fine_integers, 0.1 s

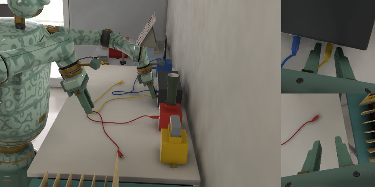R 454 -258 214, 38 6 -92, 16 -99 0, 27. L 596 269 49, 36 5 -93, 16 -99 1, 27. Base. Camera 759 -1156 683, -14 90 -40, 98 18 4
45383,-25772,21404,-30424,-2495,-6048,2694,59610,26933,4866,-30539,-2533,-5819,2696,0,0,0

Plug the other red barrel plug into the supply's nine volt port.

45395,-25799,21386,-30417,-2515,-6057,2694,59373,26855,5506,-30527,-2540,-5807,2696,12,-9,-6
